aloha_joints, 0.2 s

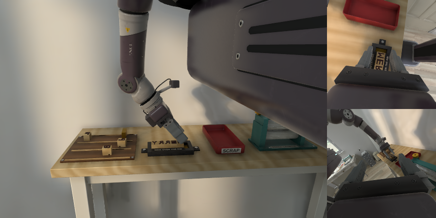R joints 56 23 84 76 -119 -85 -163, 289 -180 1045, 45 89 -7, 83 -45 -33, 94. L joints 12 65 37 57 54 49 29, 460 137 853, -5 -63 -77, -100 6 2, 50. Torso joints 843. Base. Camera -119 276 1119, 95 -14 -29, -15 -99 -1
[0.213, 1.128, 0.654, 0.997, 0.936, 0.852, 0.499, 0.53, 0.982, 0.405, 1.458, 1.320, -2.082, -1.481, -2.841, 1.00, 0.843, 0.000, 0.000, 0.000]

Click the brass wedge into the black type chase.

[0.217, 1.006, 0.684, 1.095, 0.969, 0.799, 0.579, 0.53, 0.982, 0.405, 1.458, 1.320, -2.082, -1.481, -2.841, 1.00, 0.843, 0.000, 0.000, 0.000]
